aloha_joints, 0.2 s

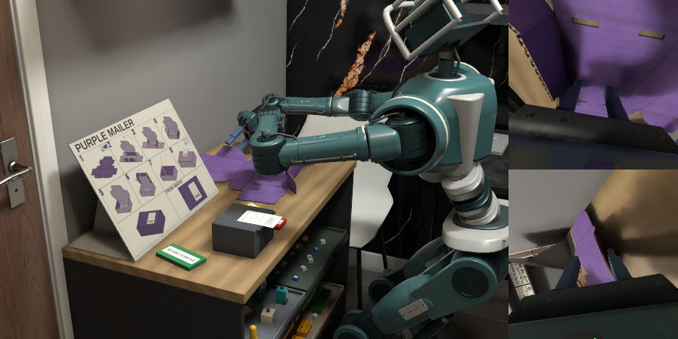R joints 70 13 -58 34 -68 61 8, 687 -44 825, 26 82 -51, 0 -53 -85, 50. L joints 79 26 -85 91 -92 66 -19, 491 -4 798, 6 -42 -91, 99 14 0, 43. Torso joints 270. Base. Camera -313 1514 1489, 47 -80 -37, -86 -51 -1
[1.374, 0.448, -1.488, 1.585, -1.610, 1.156, -0.333, 0.40, 1.227, 0.225, -1.014, 0.594, -1.186, 1.059, 0.146, 0.46, 0.270, 0.000, 0.000, 0.000]

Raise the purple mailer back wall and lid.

[1.371, 0.446, -1.489, 1.582, -1.610, 1.155, -0.336, 0.40, 1.250, 0.188, -1.004, 0.532, -1.179, 1.124, -0.028, 0.45, 0.270, 0.000, 0.000, 0.000]
